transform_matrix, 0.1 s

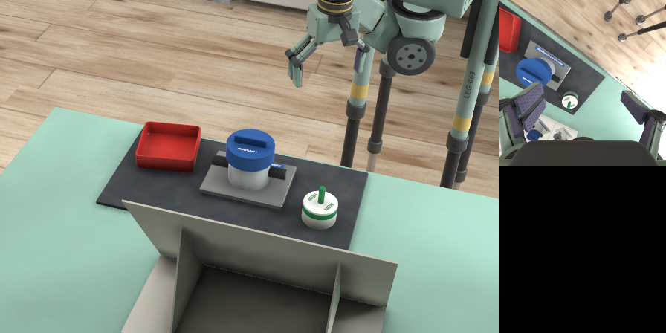R 616 -55 236, 0 1 -100, -73 69 1, 120. Camera 1892 395 1114, -70 -33 -64, -46 89 4
matrix: -0.688 -0.726 -0.004 0.616 -0.726 0.688 0.006 -0.055 -0.002 0.007 -1.000 0.236; gripper: 0.120

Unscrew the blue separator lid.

matrix: -0.948 -0.318 0.001 0.642 -0.318 0.948 -0.005 -0.078 0.000 -0.005 -1.000 0.239
